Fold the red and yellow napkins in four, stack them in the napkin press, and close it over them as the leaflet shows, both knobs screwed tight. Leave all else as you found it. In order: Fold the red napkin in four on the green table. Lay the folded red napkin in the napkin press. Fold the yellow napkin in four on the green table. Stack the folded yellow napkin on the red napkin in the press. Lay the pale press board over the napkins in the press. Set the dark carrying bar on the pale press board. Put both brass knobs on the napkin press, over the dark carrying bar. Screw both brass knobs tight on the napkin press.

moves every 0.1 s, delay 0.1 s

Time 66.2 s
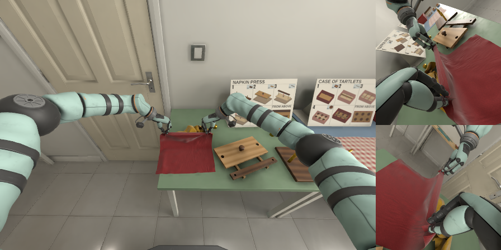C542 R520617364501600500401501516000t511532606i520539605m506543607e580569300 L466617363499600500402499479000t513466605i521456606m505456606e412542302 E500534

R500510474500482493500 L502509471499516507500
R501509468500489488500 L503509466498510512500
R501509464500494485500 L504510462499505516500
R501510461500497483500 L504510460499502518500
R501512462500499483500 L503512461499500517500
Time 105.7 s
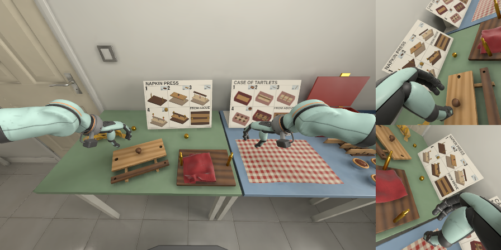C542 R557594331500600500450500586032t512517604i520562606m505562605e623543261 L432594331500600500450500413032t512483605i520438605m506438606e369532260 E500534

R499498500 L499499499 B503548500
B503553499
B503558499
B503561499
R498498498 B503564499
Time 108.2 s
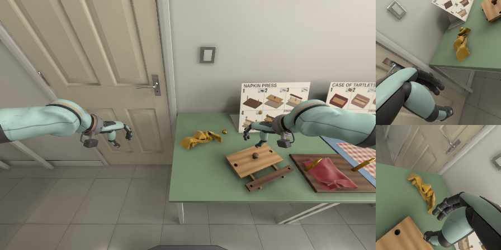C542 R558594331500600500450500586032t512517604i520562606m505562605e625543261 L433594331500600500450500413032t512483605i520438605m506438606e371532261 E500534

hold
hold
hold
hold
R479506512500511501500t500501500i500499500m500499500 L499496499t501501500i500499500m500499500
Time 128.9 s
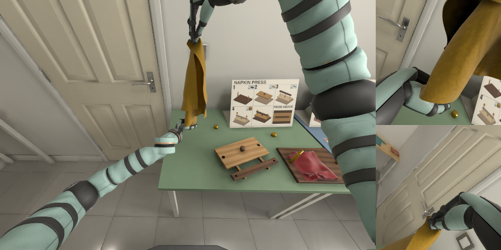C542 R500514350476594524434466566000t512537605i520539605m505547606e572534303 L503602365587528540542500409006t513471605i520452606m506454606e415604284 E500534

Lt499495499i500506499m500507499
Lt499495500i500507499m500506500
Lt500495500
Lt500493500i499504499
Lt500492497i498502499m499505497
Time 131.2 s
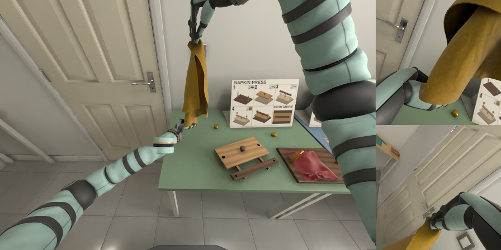C542 R502517349476594523433467566000t512537605i520539605m505547606e576537302 L500600362587535534534508406000t512466605i520460605m504460606e405596286 E500534

R517522488498496497500e516521498 L472488480510520524500t502481492
R517522488497496498500 L473488480510521524500
R517523488497497498500 L473488480509521524500
R518523488498497497500 L473488480509521525500
R518523488498497497500 L474488479509521525500e487419496
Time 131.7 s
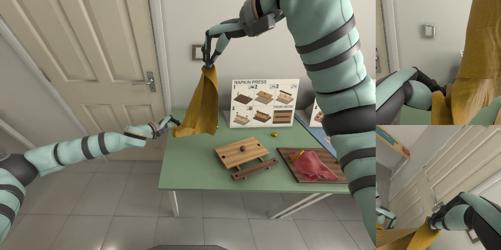C542 R511529343479596519428472563000t512537605i520539605m505547606e585546300 L486596352575564515493530405000t512465605i520460605m504460606e388569287 E500534

R517523488497496497500 L474488479509520524500e496417493
R517523488497496497500e507509496 L474489479508520524500e506418491
R517523488498497497500 L474490479508520524500e517417489
R517524487498497498500 L475489479509520523500
R517527484497496497500 L477489476507519522500
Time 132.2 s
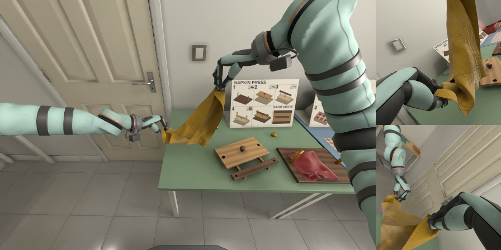C542 R521545336484598513422479559000t512537605i520539605m505547606e597557294 L470592340540592506441530425000t512465605i520460605m504460606e389520280 E500534

R515530482496495496500 L479490475504516520500
R512530482495496497500 L483492477502513515500e522461486
R508528482495496497500 L487494478499511511500e506482488
R506528481495495496500 L488496479497509510500e497493489
R507537476494494495500 L488497474496508509500e492496487
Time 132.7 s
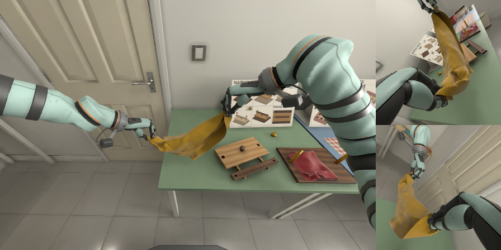C542 R528562327489599505417488554000t512537605i520539605m505547606e604567286 L460588328514599504417514445000t511465605i520460605m504459606e394503272 E500534

R508546470493493494500 L489497469494508508500m500511494e490498486
R509550467492492494500 L491496466493509508500e489499487
R509548468492492494500 L492496468492508507500e490501489
R505528480495495496500 L495497480495505504500e494501494
R501508493 L498499493
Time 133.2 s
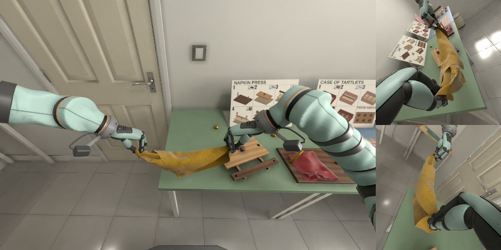C542 R533585312498600492410502543000t512537605i520539605m505547606e610578277 L454588313501600493410498456000t512465605i520460605m506459607e389502265 E500534

L499499499
hold
hold
hold
R500498499 L500498497
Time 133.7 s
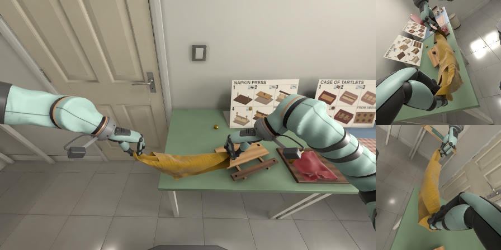C542 R533588311500600490409504542000t512537605i520539605m505547606e611579275 L454588311500600491409496458000t512465605i520460605m506459607e389502265 E500534

L501498497
hold
hold
hold
hold
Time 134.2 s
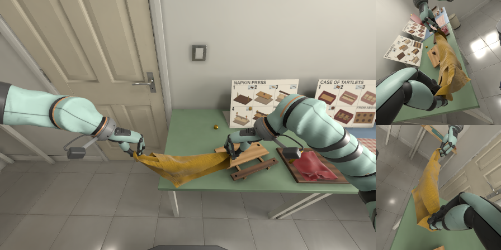C542 R533588311500600490409504542000t512537605i520539605m505547606e611579276 L454588311500600491409496458000t512465605i520460605m506459607e389502265 E500534

hold
hold
hold
hold
hold
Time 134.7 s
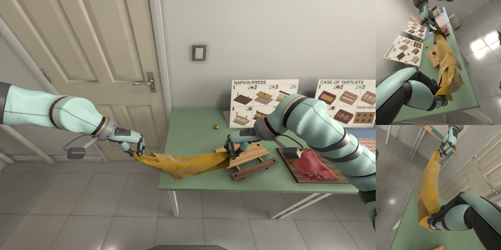C542 R533588311500600491409504542000t512537605i520539605m505547606e611579276 L454588311500600491409496458000t512465605i520460605m506459607e389502265 E500534

hold
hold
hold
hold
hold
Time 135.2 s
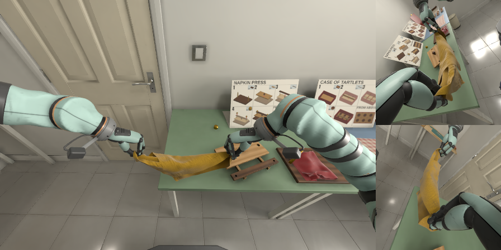C542 R533588311500600491409504542000t512537605i520539605m505547606e611579276 L454588311500600491409496458000t512465605i520460605m506459607e389502265 E500534

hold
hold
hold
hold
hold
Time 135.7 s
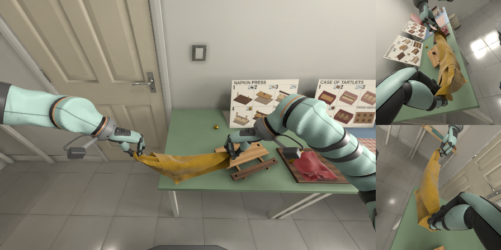C542 R533588311500600491409504542000t512537605i520539605m505547606e611579276 L454588311500600491409496458000t512465605i520460605m506459607e389502265 E500534

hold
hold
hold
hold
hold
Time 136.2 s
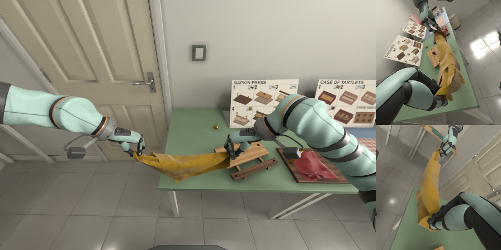C542 R533588311500600491409504542000t512537605i520539605m505547606e611579276 L454588311500600491409496458000t512465605i520460605m506459607e389502265 E500534

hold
R502510481496500500500 L496510481495500500500e492509499
R505524466492500500500 L494523466491500500500e485517499
R504535472494500500500 L495535472494500500500e492519511
R502544485497500500500 L498544485497500500500e503518525
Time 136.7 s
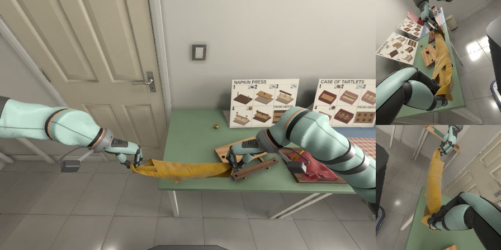C542 R534595302500599484409506542000t512537605i520539605m505547606e613581271 L453595302500599483409493458000t512465605i520460605m506459607e386505264 E500534

R501549495 L500549495e510521534
R501550503499500499500 L500550503e511526536
R500545511 L500545511e509531533
R499539518 L499539519501500500500e506533527
R499528527502501500500 L499529527502499500500e503532520
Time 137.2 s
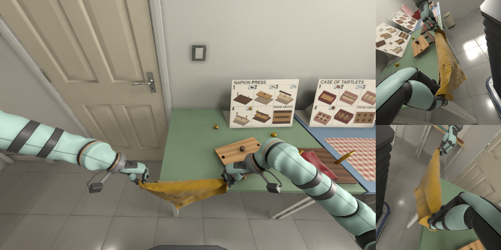C542 R535622303500598481409508542000t512537605i520539605m505547606e609600259 L452622303500598481409492459000t512465605i520460605m506459607e389518281 E500534

R500518535503502500500 L500518535503498500500e501528514
R500508542504503499500 L500508542504497500500e502522511
R500502546505504499500 L500502546505496501500e503517510
R500498547506505499500e490500515 L500498548505495501500e505515509
R500497547506505500500e478499523 L500498548505495500500e507516510
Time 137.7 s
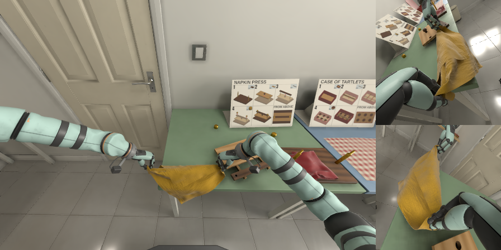C542 R535630327500599487412506548000t512537605i520539605m505547606e598605267 L452629327500599487412494453000t512465605i520460605m506459607e392534289 E500534

R500497548505504500500e475498524 L500497548506496500500
R500498547505504499500e477495525 L500498547506496500500
R500497548506504499500e477492526 L500497547505496500500
R500497548506505499500 L500497548505496501500
R500496547506505500500 L500497548506495501500
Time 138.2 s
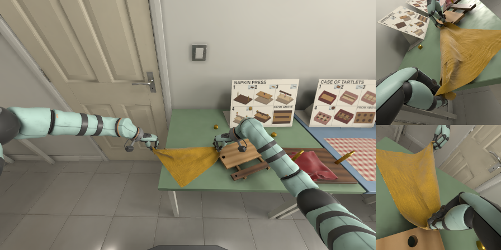C542 R535631354500600495416503554000t512537605i520539605m505547606e585602281 L452630354500600495416497446000t512465605i520460605m506459607e399543296 E500534

R500496543505504500500 L500497544505496500500
R500496526 L500496526503498500500
R500495509 L500496508
R500495500502501500500 L501495500502499500500
R501496498502501500500
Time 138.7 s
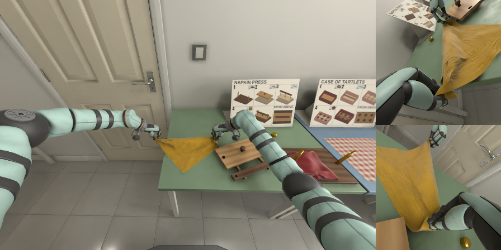C542 R535630366500600499418501557000t512537605i520539605m505547606e579598287 L452631366500600499418499443000t512465605i520460605m506459607e404549299 E500534

hold
R500498500
hold
hold
R499497499 L500498499
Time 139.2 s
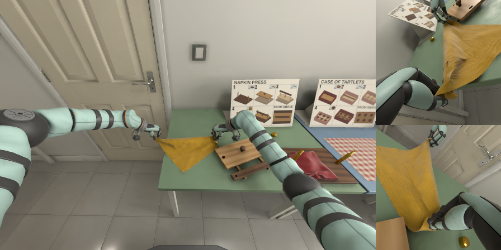C542 R535630366500600500418500558000t512537605i520539605m505547606e579598287 L453630366500600500418500443000t512465605i520460605m506459607e403548299 E500534

L499498500
R500498500
hold
hold
hold
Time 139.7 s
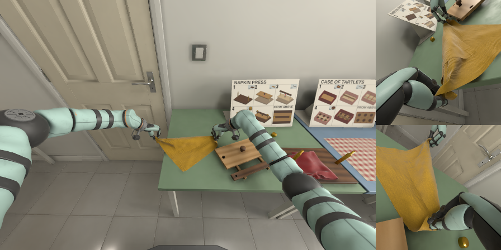C542 R535630367500600500418500558000t512537605i520539605m505547606e579598287 L452630367500600500418500443000t512465605i520460605m506459607e404549299 E500534

hold
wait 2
R498499498
R496500497t501506498i500501500m500499498
R495500497t501492500i501511501m500508499
R495499497t500480500i501519501m500514499
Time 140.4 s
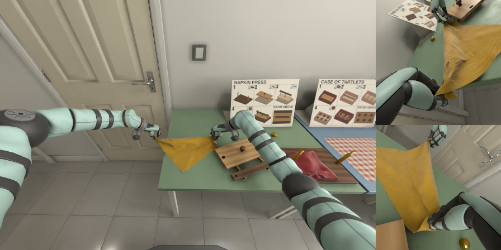C542 R533631366500600500418500558000t512537605i521542605m505549605e579598287 L452630367500600500418500443000t512465605i520460605m506459607e403549299 E500534

R495499497t501483499i499519500m500514500
R495500497t500485499i499514500m500509500
R495500497
R495500497i500503500
R495500497
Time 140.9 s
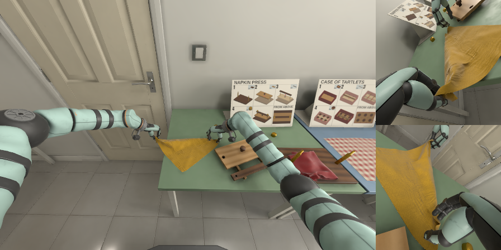C542 R531631365500600500418500558031t512518604i520561606m505562605e578599287 L452630367500600500418500443000t512465605i520460605m506459607e404549299 E500534

R495499497
R494499496
R493498494
R490494487
R485489480
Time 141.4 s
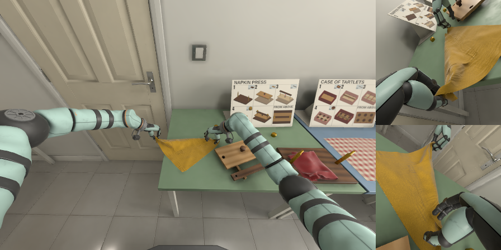C542 R526631362500600500418500558032t512517604i520561606m505562605e577600286 L452630367500600500418500443000t512465605i520460605m506459607e404549299 E500534

R479485471
R472484465500501500500t500501500i500499499m500499500
R465490465499504500500i500499499e491512493
R459497467499506501500i500499500e482514494
R453503469500508501500e476514495
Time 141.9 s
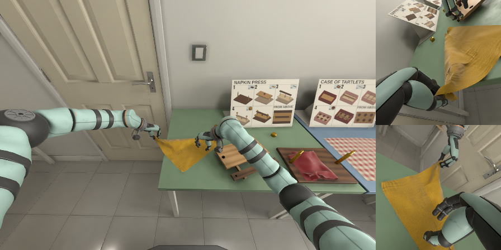C542 R509626345500600500422500562031t513518604i520560605m505561605e575606282 L452630367500600500418500443000t512465605i520460605m506459607e403549299 E500534

R450506470500509500500e470514495
R449508470500509500500e465513494
R452507473500509500500e465511494
R471503483
R491500493
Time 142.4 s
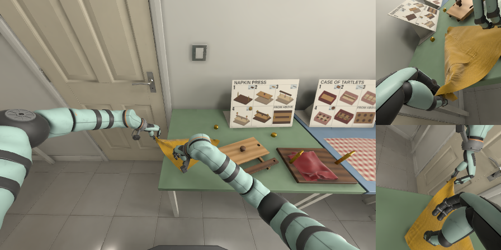C542 R485630332501600500432500573030t513518604i520560605m505561605e560613279 L452630367500600500418500443000t512465605i520460605m506459607e404549299 E500534

R500499498500500501500
L502498499
hold
hold
hold
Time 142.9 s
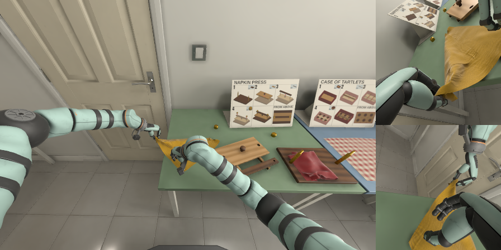C542 R485630331500600500432500574030t513518604i520560605m505561605e559613278 L452630367500600500418500443000t512465605i520460605m506459607e404549299 E500534

hold
R503511502500498500500t500501500i500499500
R504522504500497500500t501505500i499497500m500498500
R504521502500498500500t500501500i500499500m500500501
R503516500500499500500t500505499i500497499m500498499
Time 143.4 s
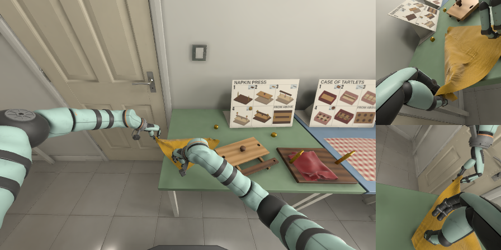C542 R486637333500600500430500572026t513521604i520558605m505560605e561614277 L452630367500600500418500443000t512465605i520460605m506459607e404549299 E500534

R501512500500499500500t500498500i500501500m500499500
R500509499
hold
R501501499
R501501499t500503500i500496500m500496500
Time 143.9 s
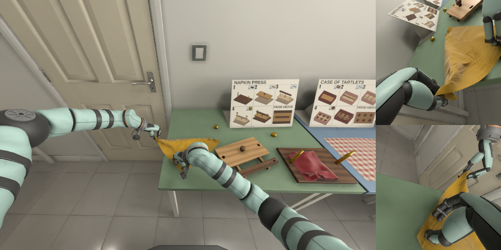C542 R486641333500600500429500571026t513520604i520558605m505559605e561615276 L452630367500600500418500443000t512465605i520460605m506459607e404549300 E500534

hold
Rt500504500m500496500
Ri500496500m500496500
Rt500503500i500496500m500496500
Rt500503500i500496500m500496500
Rt500504500i500496500m500495500
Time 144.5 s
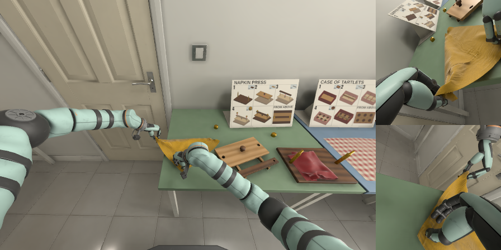C542 R486641333500600500429500571017t513523604i520552605m505553605e561615276 L452630367500600500418500443000t512465605i520460605m506459607e404549300 E500534

Ri500496500m500495500
Rt500504500i500496500m500495500
Rt500504500i500496500m500495500
Rt500504500i500496500m500495500
Rt500505500i500496500m500495500
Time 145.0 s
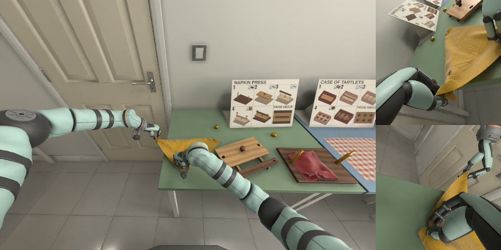C542 R486641333500600500429500571007t512527604i520546605m505546605e561615276 L452630367500600500418500443000t512465605i520460605m506459607e404549300 E500534

Rt500505500i500495500m500495500
Rt500506500i500495500m500495500
Rt500506500i500495499m500494500
Rt501506499i499497499m500497499
Rt501511497i499496499m499496498
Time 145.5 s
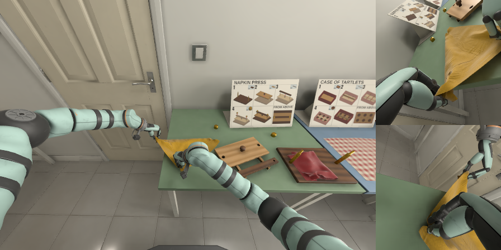C542 R486641333500600500429500571000t512529605i520541605m505541606e561615276 L452630367500600500418500443000t512465605i520460605m506459607e404549300 E500534

Rt501513496i499496498m499495497
hold
Rt501509497
hold
hold
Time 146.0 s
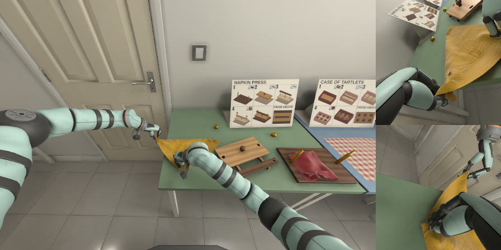C542 R486641333500600500429500571000t512535604i521539604m505538605e561615276 L452630367500600500418500443000t512465605i520460605m506459607e404549300 E500534

hold
R501488499
R501475499
R500468499
R500469499
R501480499
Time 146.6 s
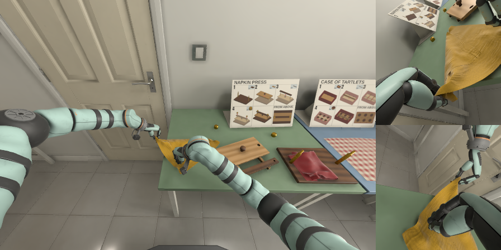C542 R486630333500600500429500571000t513535604i521540605m505537604e561612279 L452630367500600500418500443000t512465605i520460605m506459607e404549299 E500534

Ri498497499m500500499
Ri498498500m500501499
hold
Rt500502499i499498499m500501500
Rm500501500
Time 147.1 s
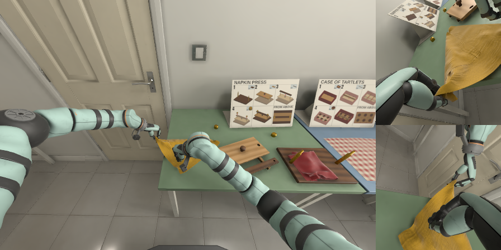C542 R486628333500600500429500571000t513535604i520540605m505539604e561611280 L452630367500600500418500443000t512465605i520460605m506459607e404549299 E500534

hold
R501499498t500503499i500500499
Rt500503499
Ri500501500
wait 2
R500501499t499500499i501503501m500503501 L501498498
R499505498t499491500i503514503m500512502 L502499497
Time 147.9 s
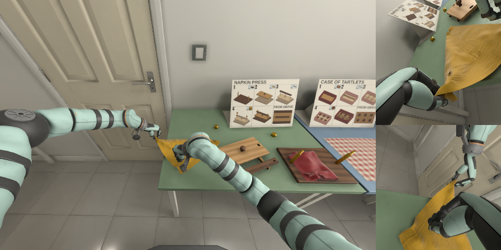C542 R486629333500600500429500571000t513534604i520540605m505540604e561611280 L452630367500600500418500443000t512465605i520460605m506459607e404549299 E500534

R498506497500501500500t499482501i503521502m500522502 L502499497
R498506498t500480501i501521501m500522501 L502499497
R499505498t500486500i499515498 L502498497
R499505498500501500500m500507499 L502499497
R498505498i499504499 L503499497
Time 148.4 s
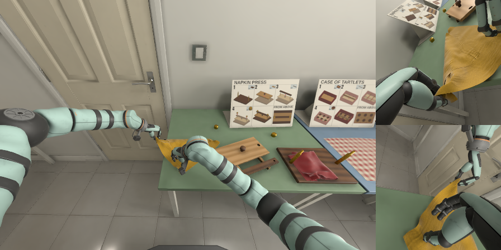C542 R485632332500600500430500572036t512515605i521562606m505564606e560613278 L453630366500600500418500443000t512465605i520460605m506459607e404548299 E500534

R498505498501501500500 L503499497
R499506498t501500500i499500500 L502499497
R499506497500501500500e503498501 L502499497
R499506498e505496504 L502498497
R499506499e504497504 L502498497
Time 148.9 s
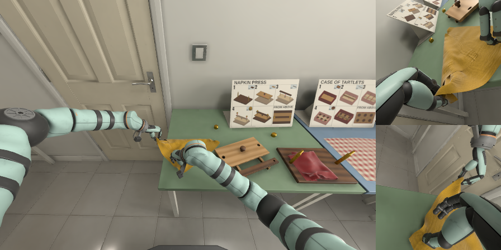C542 R484637332500600500432500573039t513514604i520565606m505565605e560613278 L454631365500600500418500443000t512465605i520460605m506459607e404548299 E500534

R500507498e502499501
R500507499e501501499 L501499498
R500508499e500501498
R501508499
R501504499
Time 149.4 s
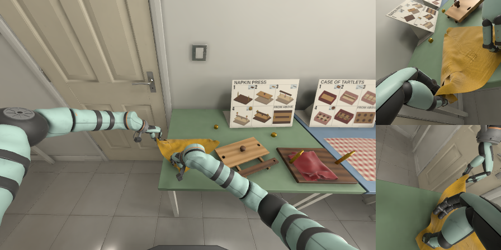C542 R483641331500600500432500573038t513514604i520564606m505565605e561613278 L454631365500600500418500443000t512465605i520460605m506459607e404548299 E500534

L501498499
R501503499m501499500
Rt500505500i501495500m500495500
hold
Ri500495500m500495500
Rt500504500i500495500m500495500
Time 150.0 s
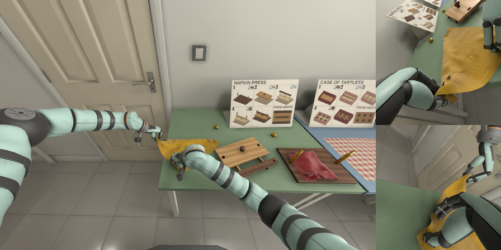C542 R483641332500600500432499573032t513517604i520562605m505561605e561613278 L454631365500600500418500443000t512465605i520460605m506459607e404548300 E500534

Rt500504500i500494500m500495500
Rt500504500m500495500
Rt500504500i500494500m500495500
Rt500504500i500494500m500495500
Rt500505500i500494500m500495500
